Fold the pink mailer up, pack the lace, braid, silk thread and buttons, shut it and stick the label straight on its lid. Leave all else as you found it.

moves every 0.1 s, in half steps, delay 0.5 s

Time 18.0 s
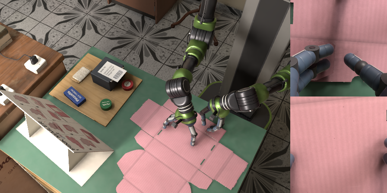C556 R527792398481596481423497563121t500430645i512568646m488568646e555751498 L557788406471594480424491564015t500516645i512485647m488482647e656753453

L504480495519504517500m500504501
Rm500490504 L512458488528506526500
Rt500501500m500493502 L520438480530506531500m500504500
Rt500504501i500496501m500494501 L528430473530506531500
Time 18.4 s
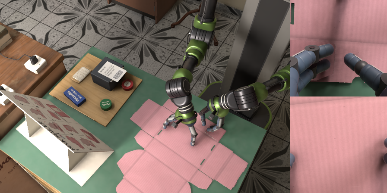C556 R527792398481596481423498563121t500431645i512568646m488569646e555751498 L557789406473594478423493564015t500516645i512485647m488482646e656753453

Rt500509502i500492502m500492502 L535432467529506528500m500500499
Rt500512503i500491502m500490502 L543440454527506523500
Rt500509502i500496501m500491502 L552452429524506520500
Rt500506502i500501500m500493502 L554470406519506515500m500499500
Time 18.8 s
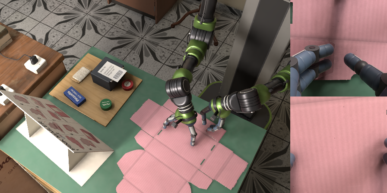C556 R527792398481596481423498563120t500430646i512568646m488568647e555751498 L557786406467593486425483564014t500516645i512485647m488485647e656753454

Rt500505501i500504499m500494502 L545486386513504510500
Rt500504501i500504499m500495502 L527504376508502506500
Rt500503501i500504499 L505518373507502503500
Rt500502501m500496502 L482528374505502502500
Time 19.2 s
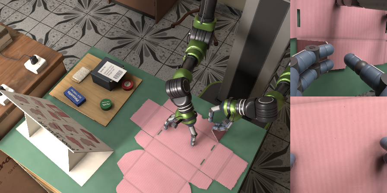C556 R527792398482596481423498563117t500431646i512561648m488570646e555751498 L562775401452588502432461562013t500516645i512485647m488486647e654753454

Ri500503500 L466532377508502501500
Rt500501501m500497502 L458534380508502501500
Rm500497501 L452536382508502501500
Rt500501500 L450536383507502503500
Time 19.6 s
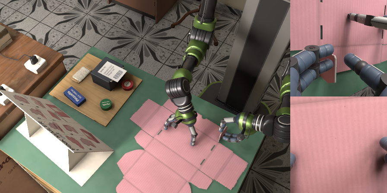C556 R527792398482596480422498563118t500432646i512563648m488570645e555751498 L570772385445583511437451560013t500516645i512485647m488486647e647753445

L450538383507500503500
L456540394507500503500
L463546413
L473550439504500502500
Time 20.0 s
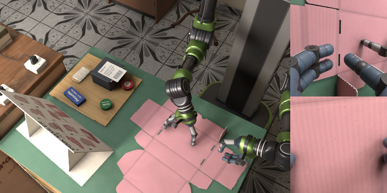C556 R527792398482596481423498563120t500431646i512567647m488570646e555751498 L566776366444582515439447558013t500516645i512485647m488486647e640750426

L484554468
L489546491
L487532505
L482514511
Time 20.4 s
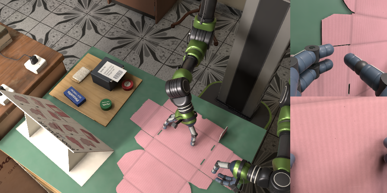C556 R527792398482596481423498563120t500431645i512567647m488570645e555751498 L558782347443579520440443556013t500516645i512485647m488486647e632741406

L478508519
L478506519m500496502
Rm500498502 Lm500494502
hold
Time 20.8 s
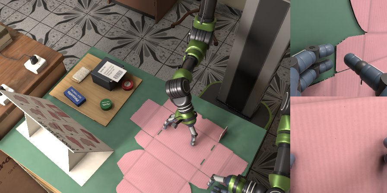C556 R527792398482596481423498563120t500431645i512567647m488570645e555751498 L555790340442578522441441555013t500516645i512485647m488486647e628733395

Rt500500501 Lm500493503
Ri500500499
Lm500493503
Lm500492503
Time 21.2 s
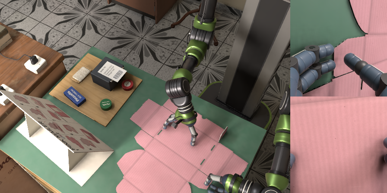C556 R527792398482596481423498563120t500431645i512567647m488570645e555751498 L552791341442579521441441556012t500516645i512485647m488489645e627734396

Ri500501500 L492506507
L489506510m500492503
L489502510m500491504
L490496508500500500500
L492494507
Rm500497501 L493490506
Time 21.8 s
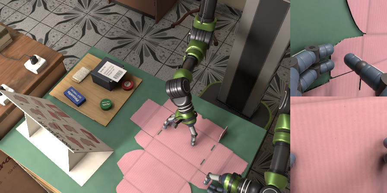C556 R527792398482596481423498563120t500431646i512567647m488570646e555751498 L552791342442579521441442556013t500516645i512485647m488487645e627734396

Rt500501500 L493482506500500500500m500497501
Ri500499500 L490474507m500499500
L487466509499500497500m500503499
L483462512497500497500m500506499
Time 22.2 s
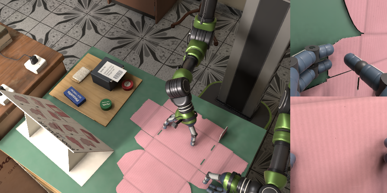C556 R527792398482596481423498563120t500432646i512568647m488570646e555751498 L551790342442579521441442556015t500516645i512485647m488483647e627734397

L476458520497500497500m500508498
Ri500501500 L469456525497500497500m500511497
L459458532497500497500m500514496
L452464538496500494500m500518495
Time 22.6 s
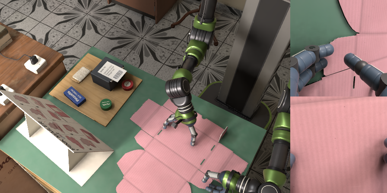C556 R527792398482596481423498563120t500431645i512567647m488570646e555751498 L550788343443579521440442556018t500516645i512485647m488477649e627736398

L445474543496498494500m500519495
L441488548496498494500m500516496
L443498549495498491500
L446504546492498490500m500499502
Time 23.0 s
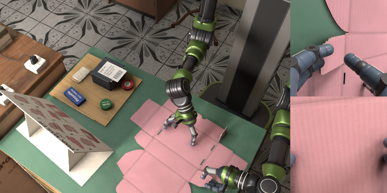C556 R527792398482596481423498563120t500432645i512567647m488570645e555751498 L548781345445581519439445557020t500516645i512485647m488473650e627737401

L448510542489498486500m500496503
Rt500501501m500498501 L451518541486498483500m500494503
L451528540485498480500m500492503
L455534537481496478500m500490504
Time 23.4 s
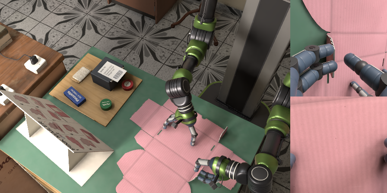C556 R527792398482596481423498563120t500431645i512568647m488570645e555751498 L541775350448584517437449558009t500516645i512485647m488494643e624739405

L459542532480496476500m500489504
R499528506 L463548527477496472500m500491503
L468554523476496470500m500494501
L473556521475496469500
